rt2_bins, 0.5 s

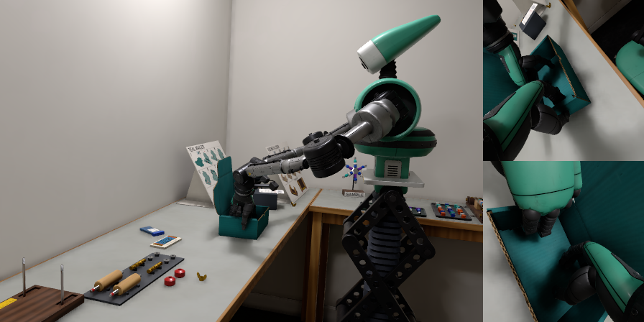R 480 20 825, -22 -18 -96, 83 48 -28, 42, tips 15 18 124, 23 76 125, 6 76 126, -10 40 66, -21 39 60. L 457 157 843, 10 13 -99, -7 99 12, 4, tips 17 -46 120, 23 -64 124, 7 -66 123, -10 -43 54, -22 -42 51. Base. Camera 128 1681 1292, 22 -97 -14, -97 -23 5

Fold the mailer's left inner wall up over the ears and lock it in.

0 128 128 128 128 128 128 115 128 128 128 129 127 128 128 128 128 128 128 128 128 128 128 128 129 125 148 130 128 254 128 128 128 128 128 128 128 128 128 128 128 128 128 128 128 128 128 128
